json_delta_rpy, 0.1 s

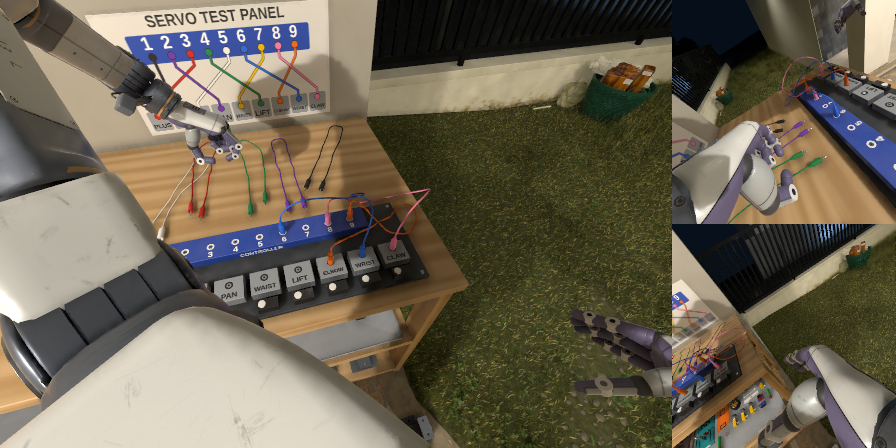R 426 -143 106, -21 82 -53, 98 15 -15, 96, tips 15 -12 123, 21 106 124, 4 106 125, -13 107 122, -28 104 102. L 339 577 124, -6 -19 -98, -79 61 -7, 10, tips 17 -29 106, 18 -65 108, 7 -43 74, -10 -40 66, -21 -39 59. Base. Head 40 50. Camera 109 49 526, 49 41 -77, 64 -77 0

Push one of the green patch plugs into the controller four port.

{"left": {"position": {"x": 0.1, "y": 2.3, "z": -10.0}, "rotation": {"roll": -0.1, "pitch": 0.8, "yaw": 0.9}}}
